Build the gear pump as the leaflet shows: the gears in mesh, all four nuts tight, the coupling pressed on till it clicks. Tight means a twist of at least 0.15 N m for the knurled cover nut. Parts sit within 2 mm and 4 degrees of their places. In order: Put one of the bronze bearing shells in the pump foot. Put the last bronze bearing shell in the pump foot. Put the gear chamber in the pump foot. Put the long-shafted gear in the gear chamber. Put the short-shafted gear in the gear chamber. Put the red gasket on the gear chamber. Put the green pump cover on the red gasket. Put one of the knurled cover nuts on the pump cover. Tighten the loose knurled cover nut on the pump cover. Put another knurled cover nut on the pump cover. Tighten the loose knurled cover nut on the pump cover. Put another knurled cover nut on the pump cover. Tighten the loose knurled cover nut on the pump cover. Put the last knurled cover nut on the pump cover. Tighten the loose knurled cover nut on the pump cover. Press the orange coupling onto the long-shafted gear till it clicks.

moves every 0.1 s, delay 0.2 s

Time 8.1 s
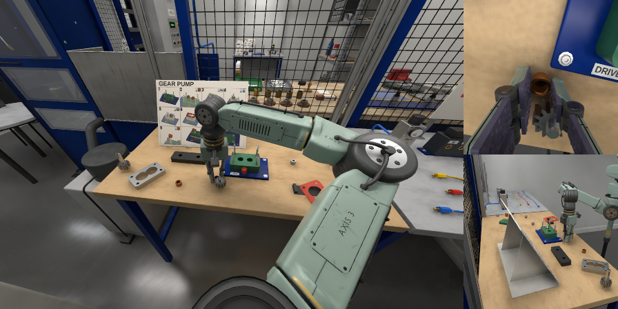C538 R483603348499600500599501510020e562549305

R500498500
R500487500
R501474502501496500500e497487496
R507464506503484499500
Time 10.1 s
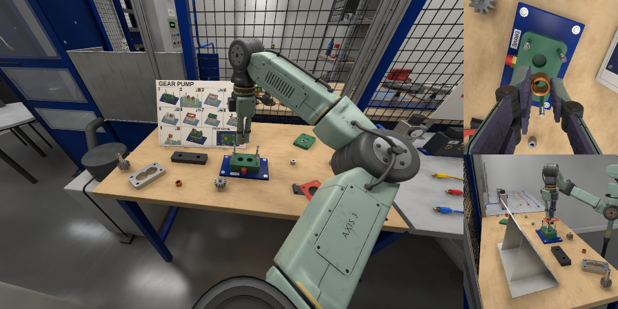C538 R505573367500600500482500598019e561547304

R500519499e504494492
R499525499e506500493
R499524499
R500523499500500500500
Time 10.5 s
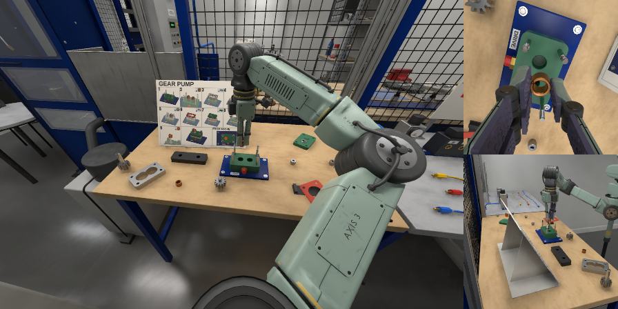C538 R505577366500600500483500598020e562546303

R500520500
R500517500
R500515500
R500510500
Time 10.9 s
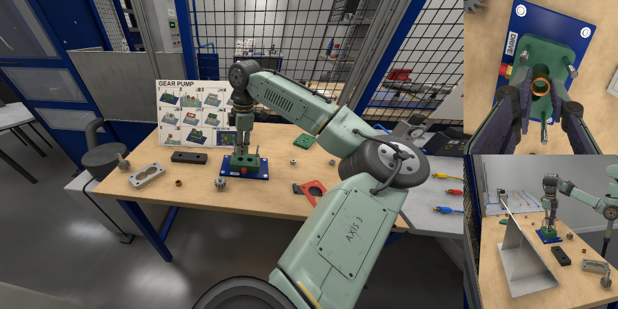C538 R505586366500600500483500598020e564549302

hold
R500500500
hold
hold
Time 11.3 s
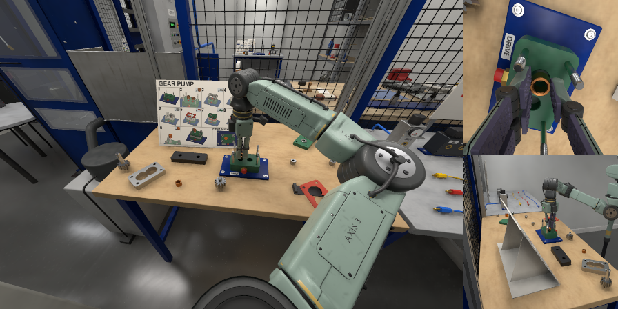C538 R505590366500600500483500598019e565552303

R500501500
R501503499
R501505499e502500498
R500505500e501498498
R500505500e501500499
R500505500
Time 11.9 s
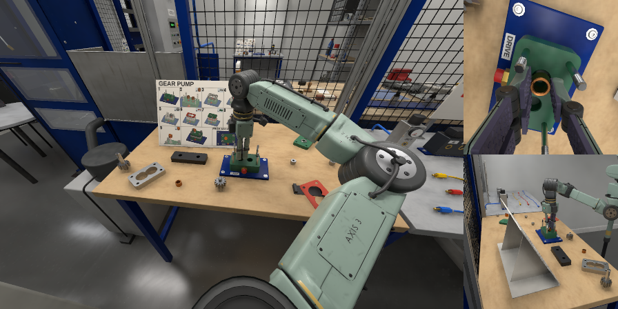C538 R505591366500600500483500598019e565552302

R500506500
R500505500
R500503500
hold
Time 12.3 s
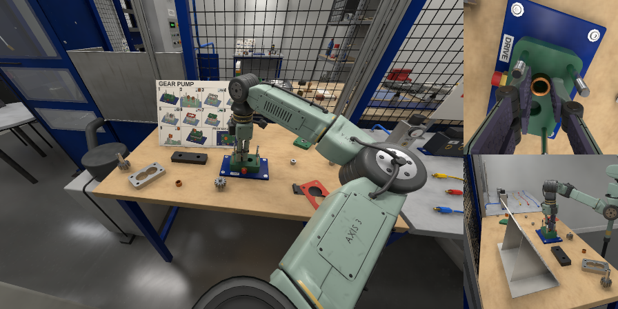C538 R505594366500600500483500598019e566553302

hold
R500500500500500500514
R500500500500500500509
hold
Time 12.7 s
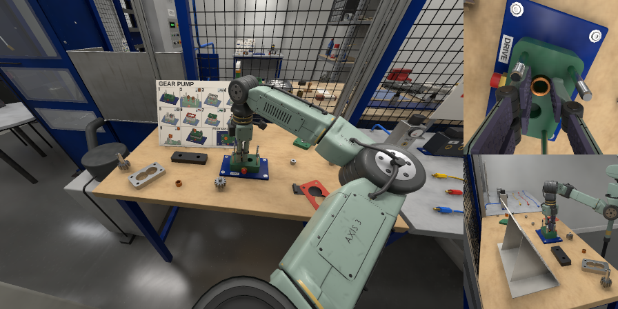C538 R505594366500600500483500598020e566553302

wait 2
R500500500
R500498500
R500489500
R500477500
